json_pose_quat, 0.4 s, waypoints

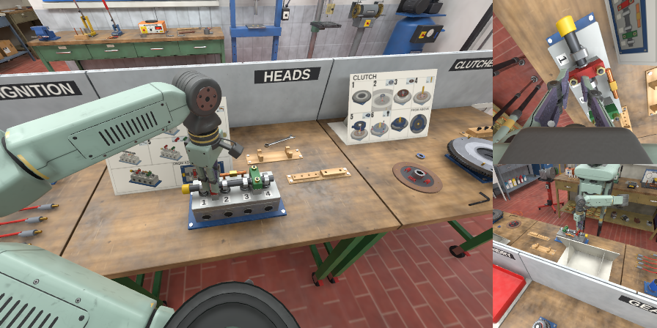R 582 17 154, -1 0 -100, 90 -44 -1, 21. Base. Head -10 44. Camera 237 -14 544, 71 -12 -69, -17 -98 0
{"arm": {"position": [0.582, 0.017, 0.154], "rotation": [0.003, -0.848, -0.530, 0.002], "gripper": 0.021}, "base": [0.000, 0.000, 0.000], "head": [-0.174, 0.768]}

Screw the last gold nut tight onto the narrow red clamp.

{"arm": {"position": [0.583, 0.017, 0.154], "rotation": [0.003, -0.785, -0.620, 0.002]}, "head": [-0.172, 0.767]}
